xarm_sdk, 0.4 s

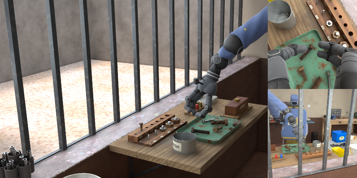R 702 159 90, 12 47 -87, 97 -22 2, 28, tips 0 -26 159, 15 24 160, -15 24 160. Base. Camera -480 1351 684, 78 -57 -27, -60 -80 -4
arm.set_servo_cartesian([701.6, 159.3, 90.2, 178.8, -29.2, 77.8])
arm.set_gripper_position(154)
arm.move_thumb(0.0, -25.7, 158.6)
arm.move_index(15.2, 24.4, 160.0)
arm.move_middle(-15.2, 24.4, 160.1)
base.move(0.0, 0.0, 0.0)

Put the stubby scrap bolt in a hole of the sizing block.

arm.set_servo_cartesian([651.9, 77.3, 56.2, 179.7, -2.3, 92.8])
arm.set_gripper_position(153)
arm.move_thumb(0.0, -25.8, 158.6)
arm.move_index(15.2, 24.8, 159.9)
arm.move_middle(-15.2, 24.7, 160.0)
base.move(-0.1, 0.0, 0.0)
